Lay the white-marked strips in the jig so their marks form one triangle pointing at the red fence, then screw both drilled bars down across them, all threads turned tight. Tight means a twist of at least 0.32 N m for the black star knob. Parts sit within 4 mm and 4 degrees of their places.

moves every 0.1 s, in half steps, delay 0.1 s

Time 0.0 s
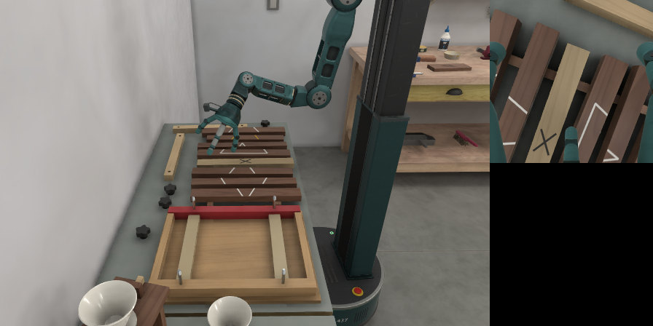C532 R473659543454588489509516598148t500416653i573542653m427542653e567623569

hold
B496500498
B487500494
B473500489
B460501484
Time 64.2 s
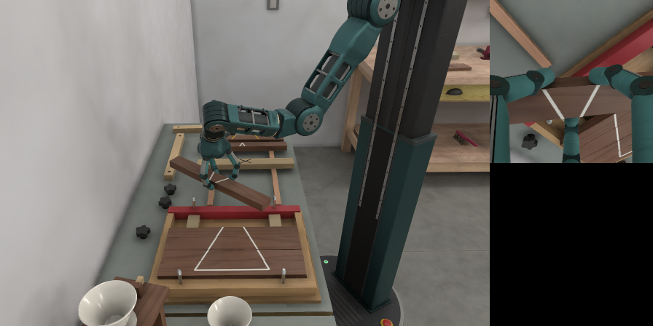C532 R478657479507600500529498404052t500469651i527516651m465520653e540608488

R440502458500566524500i485495495
R442504459496566524500i485495495
R450504463494566525500i484495495
R459502466492566525500i484495495
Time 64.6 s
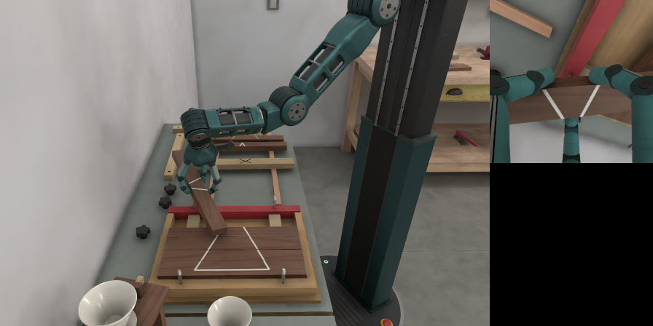C532 R466658470489599500481497402052t500469651i527516651m465520653e529596481

R467498467488566523500i484495495
R473496468486566523500i484496494
R477494472484564522500i484496494
R483492473482564520500i484496494
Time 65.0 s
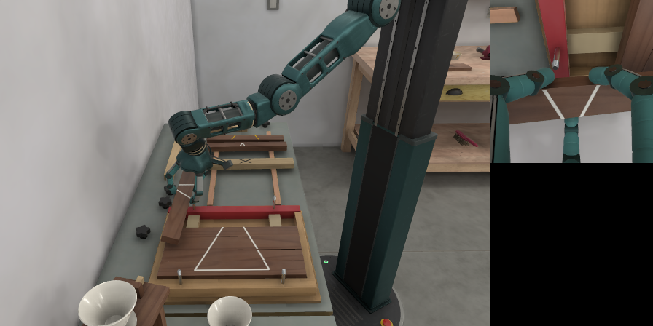C532 R460658464474597500443485419052t500469651i527516651m465520653e524589479

R488490475482566518500i484497495
R494490476481566512500i484497495
R500488476480566506500i484497495
R508486477482568500500i484497495
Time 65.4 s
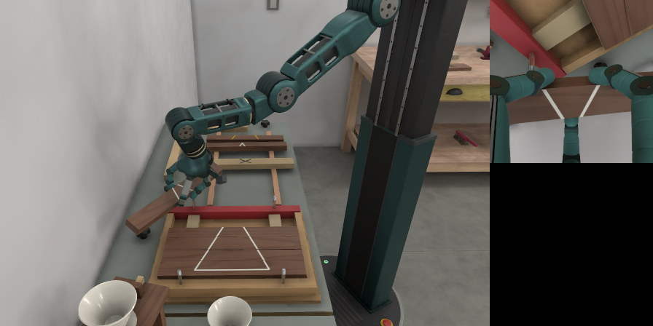C532 R458656458464593502415469457052t500469651i527516651m465520653e522587478

R522488474483568490500i484497495
R536496472482564484500i484497495
R550514473480564480500i484498495
R564536478478562480500i484498495
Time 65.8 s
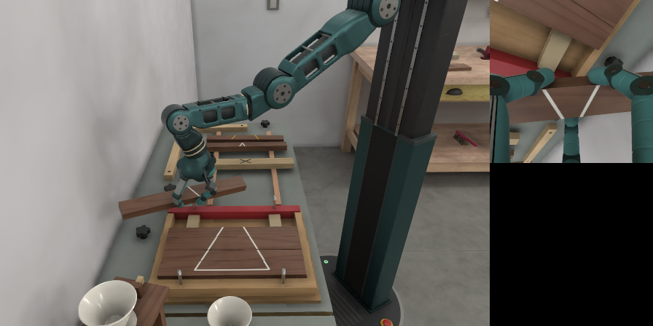C532 R463655452474596506404474507052t500469651i527516651m465520653e520585478

R579550490474554484500i484498495
R589554502473542489500i484498495
R579544511477526492500i484498495
R557526511485514495500i484498495
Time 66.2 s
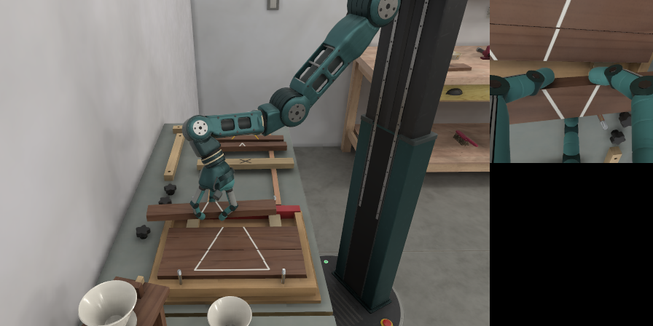C532 R482666451486599494412491546052t500470651i527516651m465520653e536605488

R529512505494506499500t499508498i484499495
R508504501t499508497i484499495
Rt499508497i484499495
Rt499508497i484499495
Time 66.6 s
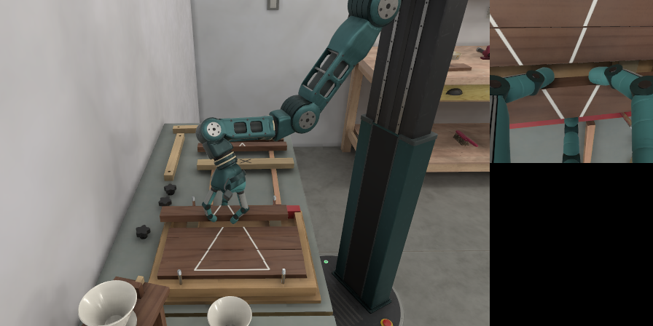C532 R486668451486599491413492549052t500469651i527516651m465520653e540608490

R502498502i484499495
R515500507i484499495
R527506511502502500500i484499495m524487491
R532514515504502498500i484500495m524487491
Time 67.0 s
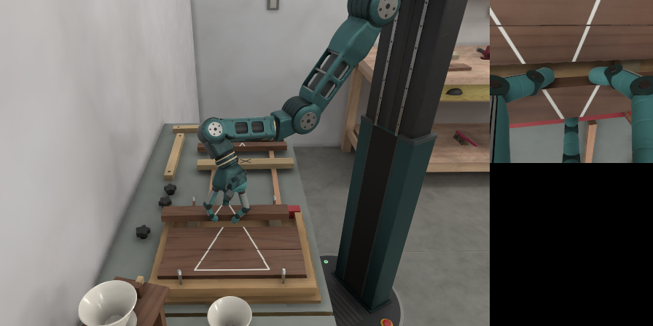C532 R488668452486599491413492549052t500469651i527516651m465520653e541609491

R529520513i484500495m524487491
R519522508502500500500i484500495m524487491
R506520501i484500495m524487491
R500512500i484500495m524487491
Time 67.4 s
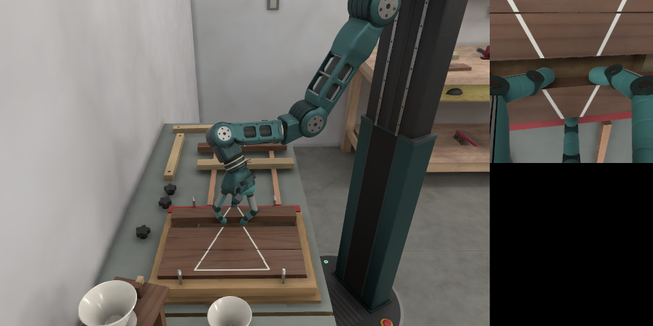C532 R493673455487599493413492549052t500469651i527516651m465520653e546613492

Rt499507498i484500496m524487492
Rt499507498i484500496m524487492
Rt499507498i484501496m524487492
R500500500t499506498i488500496m518490494
Rt500502499i496500499m506497498
Rt500499500i501500500m499500500
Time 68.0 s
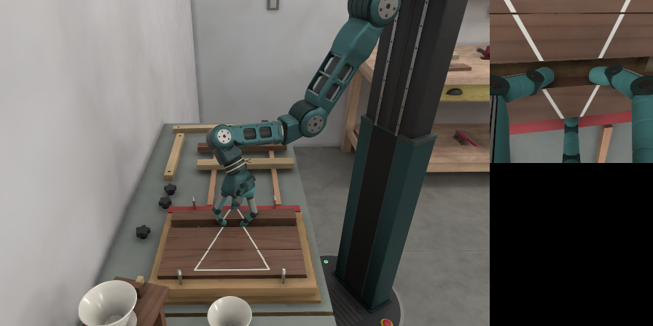C532 R493674454487599493413492549052t500469651i527516651m465520653e546613492

Rt500499500m499501500
Rt500498500i501501500m499501500
Rt500498500i502501500m498501500
Rt500492500i507504500m495503500
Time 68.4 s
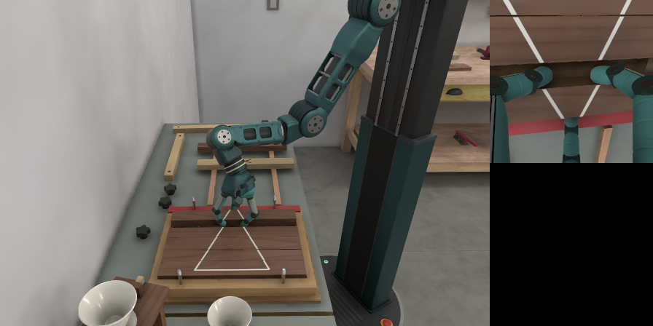C532 R493674454487599493413492549056t500467651i529517651m464521653e546613492

Rt500490501i509505501m494504500
Rt500489501i509505501m493504500
Rt500496501i504502501m492505500
Rm491505500
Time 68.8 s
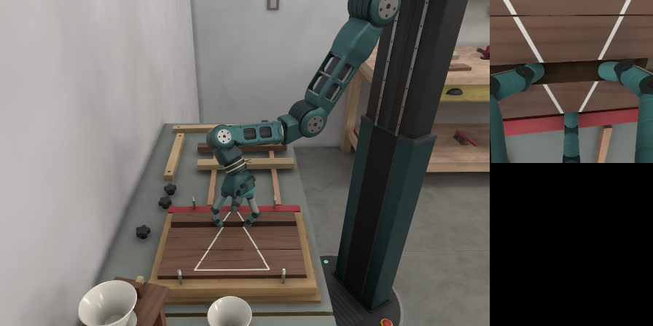C532 R493674454487599493413492549071t500456652i538522652m463521652e546613492

Rm491505500
R501500506500500498500t500501500m490506500
R499494508491500493500i499500500
R499488510481500486500m489506501
R499484512474498484500m489507501
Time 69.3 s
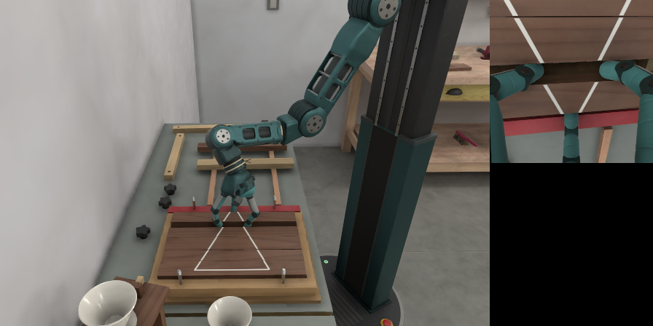C532 R493673454489599490413495549071t500457653i538522653m462522652e545612493

R499488510473498487500m490506501
R500494498483498490500
R501502486495500492500
R502506478
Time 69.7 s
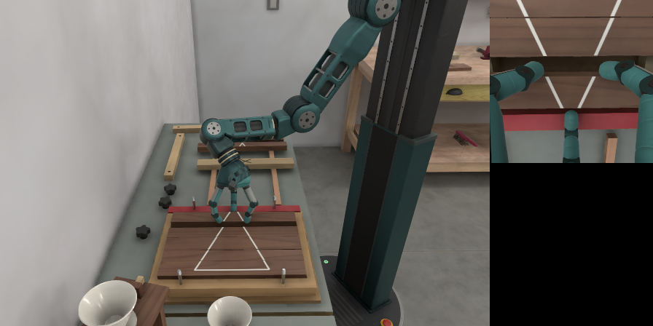C532 R493670454498597474413511548074t500457653i538522653m458524652e541611496

R501508474
R500504476m498501500
R500502480m503498500
R501500492m505497500
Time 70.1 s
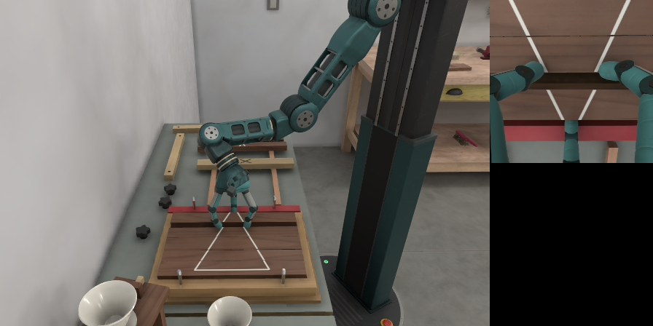C532 R493671450500597475413513548080t500457653i538522652m450529653e540609493

R500496502m507496500
R501484506m507496500
R501474506
R501480506m505497500
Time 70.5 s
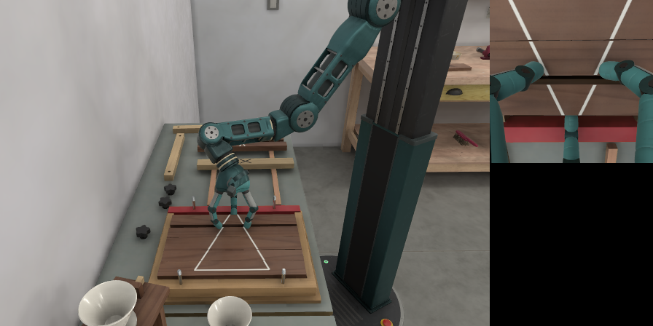C532 R493670449500597474413513548075t500457652i538522652m456525653e540609493

R500492504m502499500
Rm502499500
Rm502499500
R500500500500502500500m503498500
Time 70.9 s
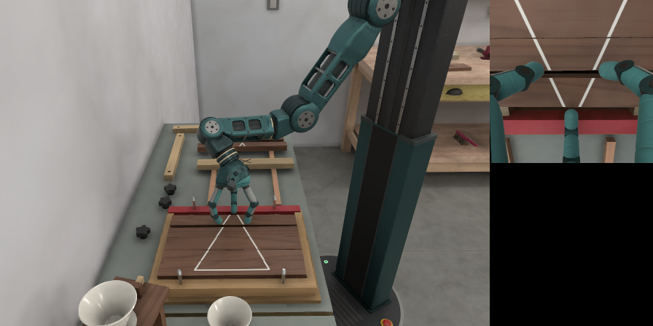C532 R493667450500597474413513548072t500457652i538522652m460523653e540610494

R500498504498514504500m502499500
R501494508495532507500
R503492514489556507500
R504490520486572503500
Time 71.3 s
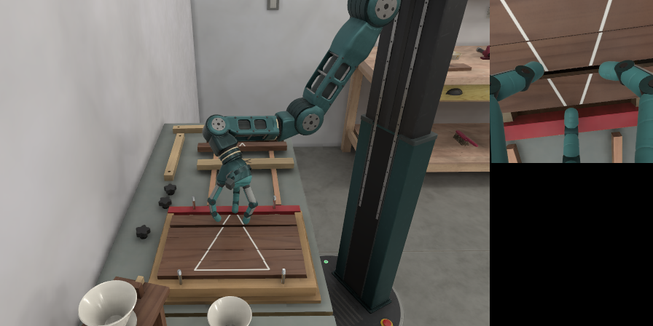C532 R493666451490595472426512566071t500457652i538522652m462522653e549615498

R502490522487582487500
R500492520489582471500
R496506518496576458500
R495522515502562454500
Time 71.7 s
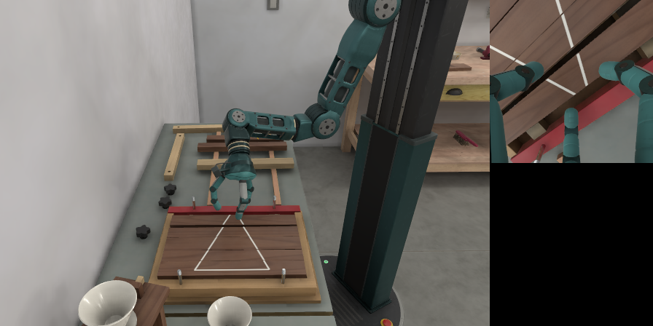C532 R493665456491596472479526594071t500457652i538522652m462522653e559620503

R497538508503538468500
R500544502501514488500
R502530502500502498500
hold
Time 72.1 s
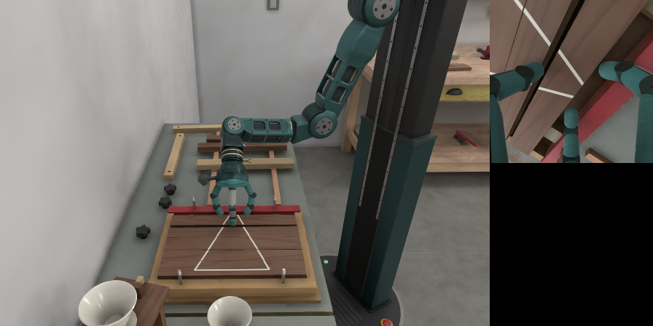C532 R493673457501596474499526596071t500457652i538522652m462522653e557619503

hold
hold
R501500490
R500500482
